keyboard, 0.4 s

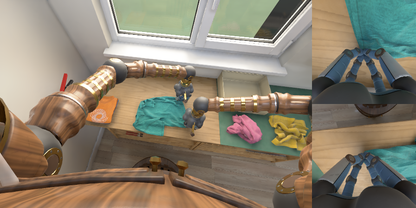R 223 886 315, 0 100 0, -51 0 86, 1, tips 0 -8 181, 10 -1 183, 0 12 181, -11 -1 181. L 185 904 531, 0 100 -1, -72 -1 -69, 1, tips 0 11 180, 11 -2 180, 0 -9 179, -12 -2 180. Base. Camera 1764, 0 88 47, 100 0 0

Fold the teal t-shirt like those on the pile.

R> a1 r15 w1 q2 x1 L> a13 r19 w1 q3 x1
